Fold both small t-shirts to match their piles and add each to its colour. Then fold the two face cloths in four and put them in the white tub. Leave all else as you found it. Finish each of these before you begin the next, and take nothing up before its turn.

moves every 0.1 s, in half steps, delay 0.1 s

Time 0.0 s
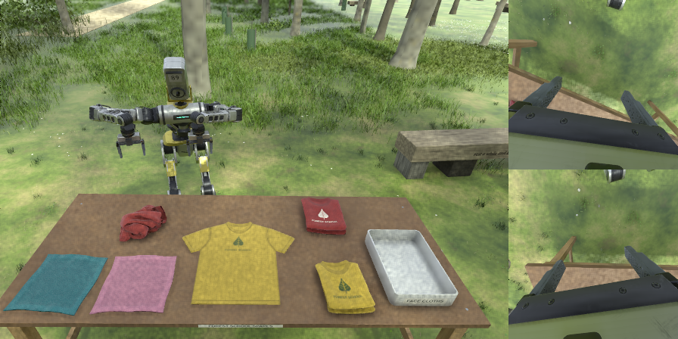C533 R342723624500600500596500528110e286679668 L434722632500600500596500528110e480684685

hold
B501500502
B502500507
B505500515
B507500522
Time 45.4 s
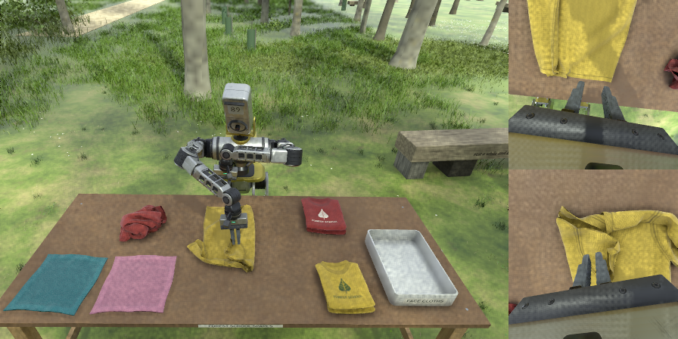C533 R495749489510597479401510498010e436679546 L473727556487599500401487497033e552674551

R495550503
R465538499501500503500
R446524499500500506500
R437514500499500508500
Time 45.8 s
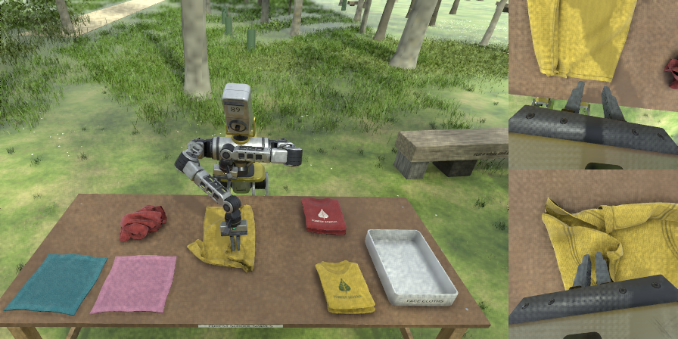C533 R490758489508598479400508498010e433681545 L473727556487599500401487497033e552674551

R433506499500500506500
R433504499500500506500
R434506495499502508500
R439506488499502508500
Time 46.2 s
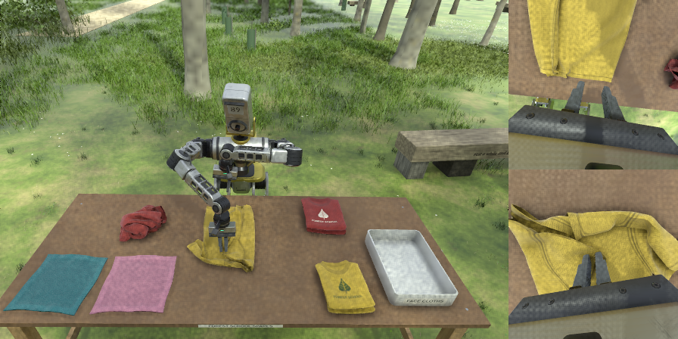C533 R476759489503598479400502498010e425680547 L473727556487599500401487497033e552674551

R451506469e478522497
R467504453499500502500e494532492
R481504441497500501500
R493500437496500501500
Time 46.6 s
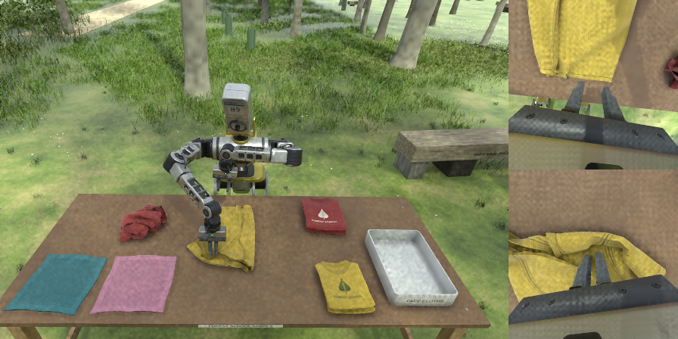C533 R468760480500598478400500498010e423685545 L473727556487599500401487497033e552674551

R496498436492500499500
R494492441489500501505
R490470459489500501500
R490448480489500501506
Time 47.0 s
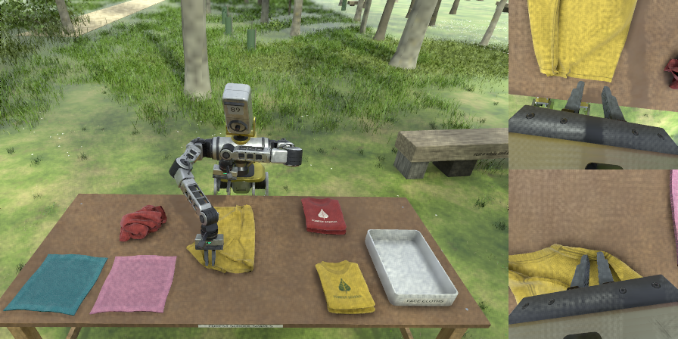C533 R466756468500596471400500498021e429689544 L473727556487599500401487497033e552674551

R484436497
R480440508498502499505
R475446519503506497500
R471452530508510496503
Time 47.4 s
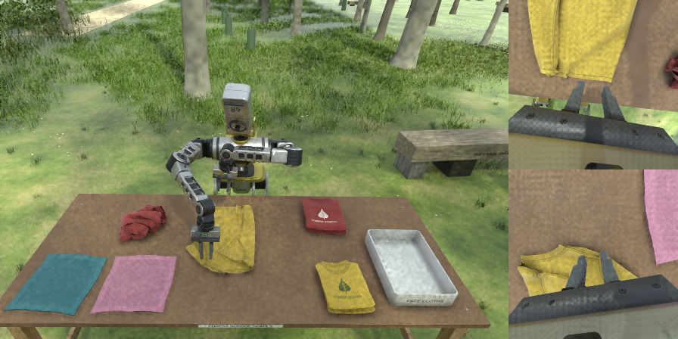C533 R462745470500595470400500500026e423682546 L473727556487599500401487497033e552674551

R467458537509512497500
R467466544511512497504
R465472549515512499500
R467476550516512497500
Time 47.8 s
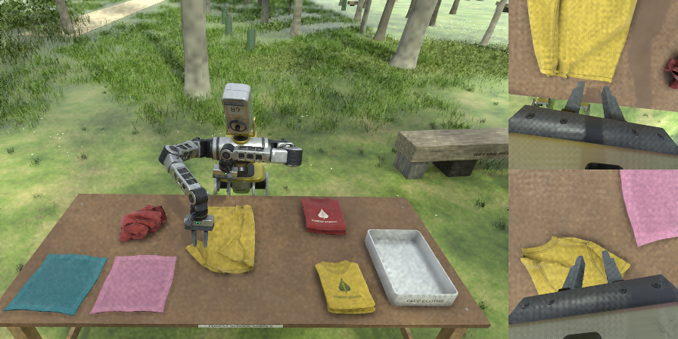C533 R455737479500598478400502509033e415676551 L473727556487599500401487497033e552674551

R474482542513512498500
R480490529511508499500
R491496516
hold
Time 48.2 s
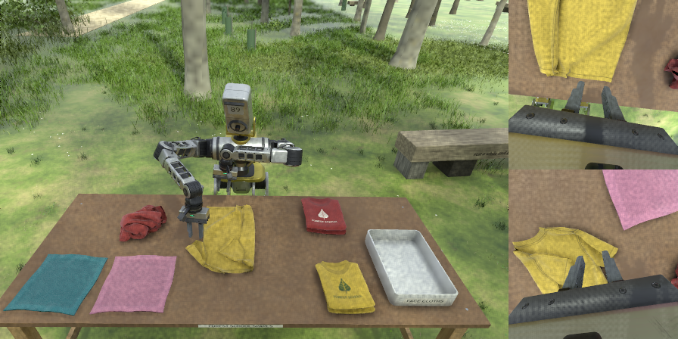C533 R451735486500599485401502515033e410674553 L473727556487599500401487497033e552674551

R500500500502500501500
hold
hold
R496506507503506499500 L484512505
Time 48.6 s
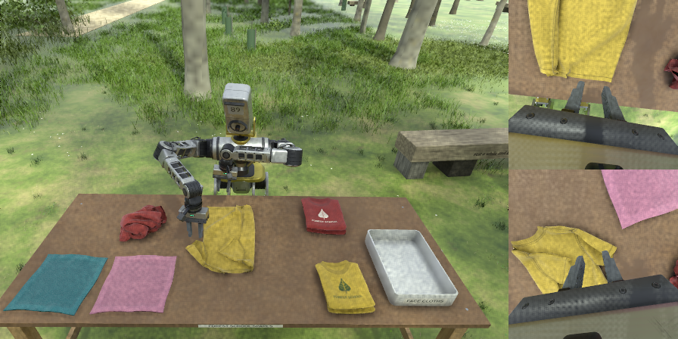C533 R451734486500599486401502515033e411674553 L473727556487599500401487497033e552674551

R491512516507512498500 L465526512501502498500
R484524524509516499500 L448542517499502496500
R480534529511518499500 L442556517500500494500
R480544529511520499500 L444568517501500492500
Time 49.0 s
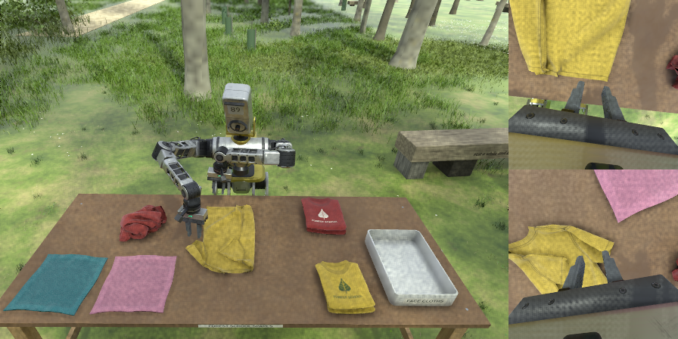C533 R448739490500600492403502526033e408675554 L463736559490600500401490498033e540676550

R483550526511520499500e487512500 L451574513501500492500
R489558522509516499500e492514498 L463580509499500491500
R491562516509514499500 L475584505499500491500
R494556511506510500500 L487570500501500492500
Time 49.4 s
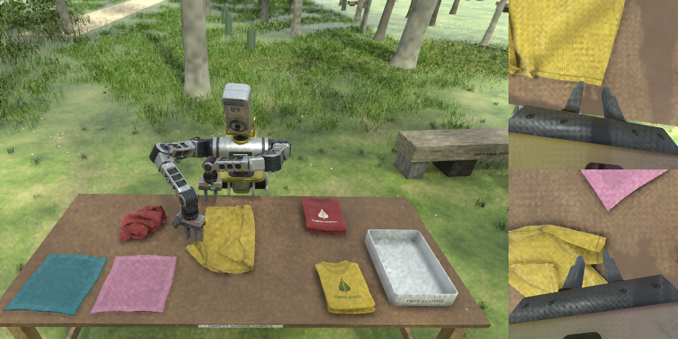C533 R445751495500600499408500538033e405678553 L455753561497600500400497498033e527684550

R498540506502506501500 L494548498
R499520502 L498524499499500497500
R498506499
L500500500
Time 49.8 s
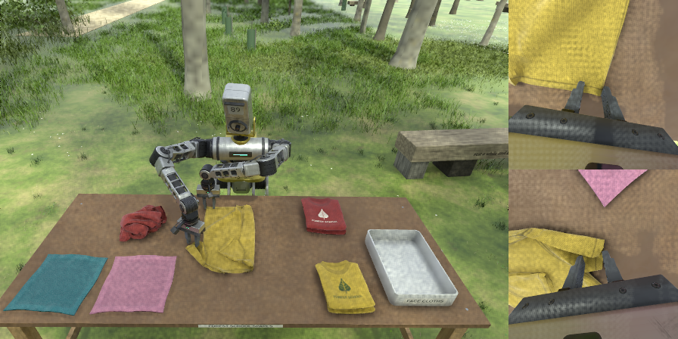C533 R445757496500600500409500540033e405681553 L454759561500600500400500498033e524687550

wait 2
R500504500 L500502500
R500506500 L500506500
R500508500 L500508500
R502508501 L500506500
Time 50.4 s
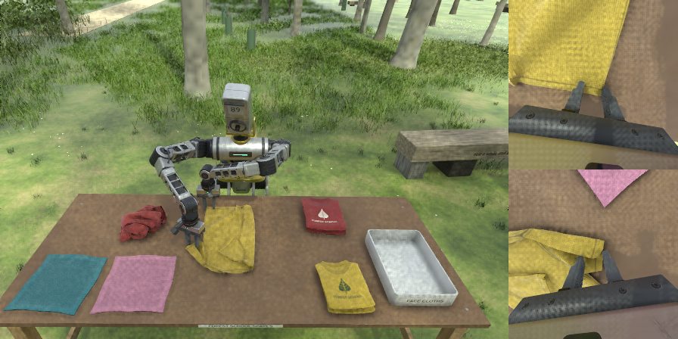C533 R445757496500600500409500540033e405681553 L454760561500600500400500498033e523687550

R502510501 L500506500
R500510500 L500508500
R500510500 L499508502
R500508500 L500506500
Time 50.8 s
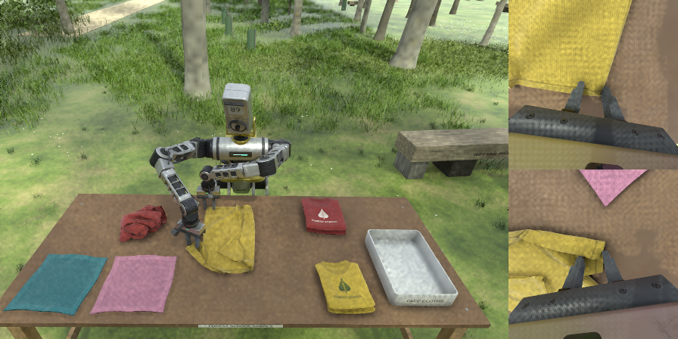C533 R445760496500600500409500540033e405682552 L454762561500600500400500498033e523688550

R500508500 L500506500
R500508500 L500508500
R500508500
R500508500 L500506500
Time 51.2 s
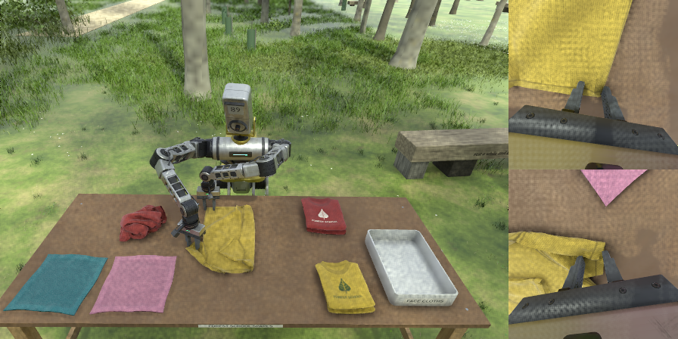C533 R445761496500600500409500540033e406683552 L454762561500600500400500498033e523688550

R498510499
R498510499
hold
R500510500502500501490 L500506500502500501490
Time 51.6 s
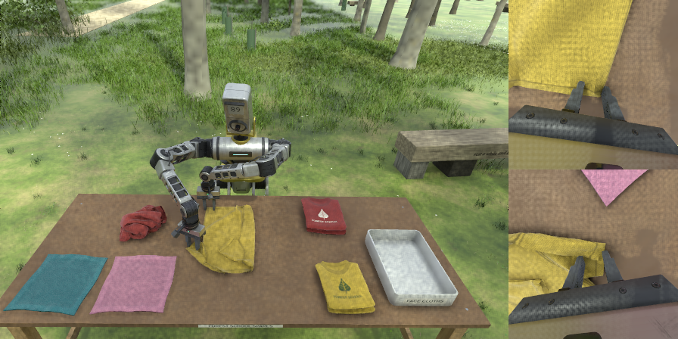C533 R445762496500600499409500540032e406683552 L454762561500600500400500498033e523688550

R503510499503500499490 L504506501502500501490
R505508497501500498493 L506506500499500502490
R507508498 L508506501499500502494
R509508499500500500492 L511506499500500500490
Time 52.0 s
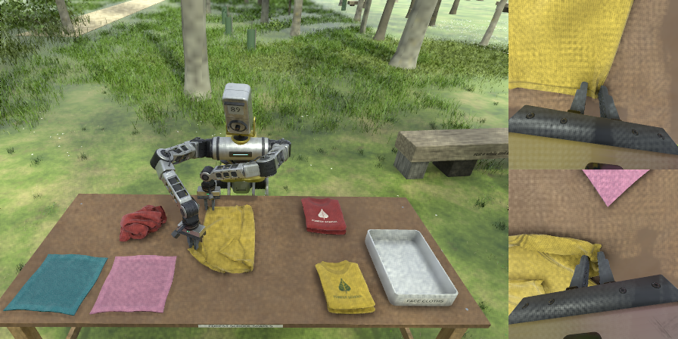C533 R445762495500600499409500541017e406683551 L455762561499600500400499498017e524688550

R509508497 L511506499501500498492
R509508497503500499495 L511506499501500498494
R509508497503498499495 L511508499
R509508497 L513508500500500500500
